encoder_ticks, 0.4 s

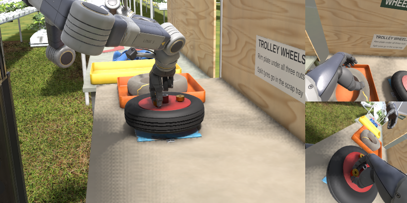R joints 51 68 -104 89 101 -57 -64, 420 -113 109, 0 0 -100, -7 100 0, 19, tips 14 30 124, 23 64 125, 6 64 125, -10 40 60, -21 40 54. L joints 82 22 -45 107 61 -82 10, 460 311 242, 23 -64 -73, -96 -27 -6, 65, tips 15 -7 124, 21 -87 125, 4 -87 126, -13 -87 122, -28 -89 109. Torso joints 716. Base. Camera 290 -1254 457, 9 95 -29, 99 -11 -3
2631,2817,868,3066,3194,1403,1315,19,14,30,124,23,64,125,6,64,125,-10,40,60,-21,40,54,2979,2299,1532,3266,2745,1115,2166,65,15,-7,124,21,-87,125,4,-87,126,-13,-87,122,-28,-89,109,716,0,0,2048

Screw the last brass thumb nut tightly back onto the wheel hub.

2754,2742,824,3246,2750,1523,1964,4,19,59,112,21,51,121,6,49,119,-10,41,58,-21,41,51,2977,2301,1531,3263,2744,1118,2167,65,15,-7,124,21,-87,125,4,-88,126,-13,-87,122,-28,-89,109,716,0,0,2048
